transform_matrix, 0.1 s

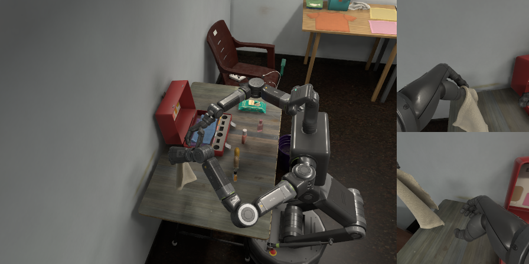R 607 -5 940, -9 75 -65, 99 12 1, 43, tips 15 17 125, 21 76 126, 4 75 126, -13 76 121, -27 78 109. L 637 210 1088, 30 -46 -84, -95 -21 -22, 0, tips 15 -40 125, 22 -51 126, 8 -51 126, -13 -47 122, -28 -49 109. Base. Camera 248 1167 2257, 19 -68 -71, -97 -23 -4
right matrix: -0.086 0.992 -0.090 0.607 0.649 0.124 0.751 -0.005 0.756 0.006 -0.655 0.940; gripper: 0.043; thumb: 0.015 0.017 0.125; index: 0.021 0.076 0.126; middle: 0.004 0.075 0.126; ring: -0.013 0.076 0.121; little: -0.027 0.078 0.109
left matrix: 0.071 -0.952 0.296 0.637 -0.865 -0.207 -0.457 0.210 0.497 -0.224 -0.838 1.088; gripper: 0.000; thumb: 0.015 -0.040 0.125; index: 0.022 -0.051 0.126; middle: 0.008 -0.051 0.126; ring: -0.013 -0.047 0.122; little: -0.028 -0.049 0.109
base: 0.000 0.000 0.000

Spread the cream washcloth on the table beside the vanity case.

right matrix: -0.074 0.993 -0.090 0.611 0.636 0.117 0.763 0.011 0.768 -0.001 -0.641 0.938; gripper: 0.031; thumb: 0.016 0.024 0.123; index: 0.021 0.071 0.125; middle: 0.004 0.074 0.125; little: -0.027 0.077 0.109
left matrix: 0.023 -0.960 0.278 0.636 -0.866 -0.158 -0.474 0.209 0.499 -0.230 -0.835 1.089; thumb: 0.021 -0.086 0.098; index: 0.018 -0.024 0.112; middle: 0.005 -0.039 0.119
